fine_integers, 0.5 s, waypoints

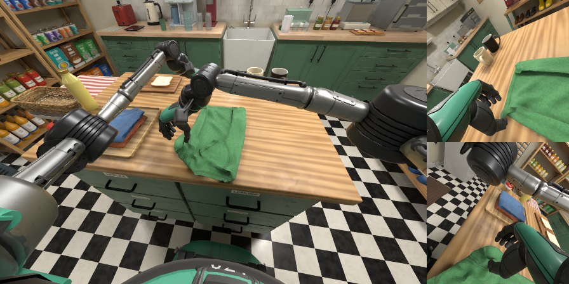R 420 179 970, -1 0 -100, 14 99 0, 42, tips 15 18 124, 21 76 125, 4 75 125, -12 75 121, -27 78 109. L 669 145 966, 0 -1 -100, -71 71 -1, 38, tips 15 -20 124, 21 -73 126, 4 -74 125, -12 -73 121, -28 -76 109. Base. Head 9 43. Camera 129 12 1308, 64 11 -76, 15 -99 -2
41987,17862,97010,-2255,-31235,-9,4208,1535,1830,12435,2102,7552,12501,389,7523,12536,-1228,7550,12148,-2730,7770,10925,66886,14542,96642,-11992,29033,-177,3826,1480,-2018,12440,2096,-7321,12554,394,-7367,12523,-1236,-7349,12144,-2758,-7614,10889,0,0,0,1502,7503

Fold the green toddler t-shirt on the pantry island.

42569,18546,96894,253,-31302,-85,4210,1512,1778,12443,2104,7537,12499,379,7569,12530,-1226,7564,12149,-2724,7779,10925,66891,14830,96676,-11914,29068,-171,3850,1484,-1979,12428,2075,-7386,12550,400,-7449,12530,-1233,-7355,12141,-2753,-7620,10886,-14,0,0,1501,7495
